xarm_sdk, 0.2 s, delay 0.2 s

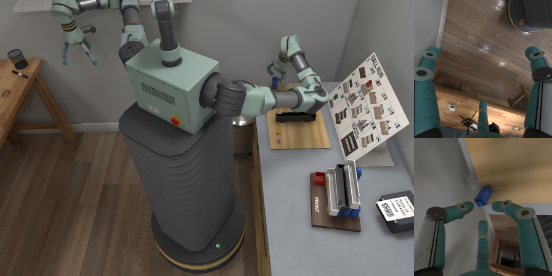R 579 -135 115, 24 28 -93, -96 22 -18, 37, tips 0 -27 146, 22 13 147, -23 13 147. L 50 609 279, 0 0 -100, 0 -100 0, 142, tips 0 82 147, 71 -41 147, -71 -41 147. Base. Camera -608 -653 1170, 49 42 -77, 58 -81 -7
right.set_servo_cartesian([578.5, -134.8, 114.9, -169.2, 18.6, -99.7])
right.set_gripper_position(218)
right.move_thumb(0.0, -26.6, 146.3)
right.move_index(22.4, 12.9, 146.8)
right.move_middle(-22.8, 13.1, 146.6)
left.set_servo_cartesian([49.8, 608.9, 278.8, 179.9, 0.2, -0.1])
left.set_gripper_position(850)
left.move_thumb(0.0, 82.0, 146.6)
left.move_index(71.1, -41.1, 146.5)
left.move_middle(-71.1, -41.0, 146.5)
base.move(0.0, 0.0, 0.0)

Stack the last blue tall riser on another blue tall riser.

right.set_servo_cartesian([584.9, -124.8, 112.7, -168.6, 18.7, -100.6])
right.move_thumb(0.0, -26.2, 145.9)
right.move_index(22.5, 12.8, 146.8)
right.move_middle(-22.5, 13.3, 146.9)
left.set_servo_cartesian([49.2, 608.0, 279.3, 179.9, 0.1, -0.1])
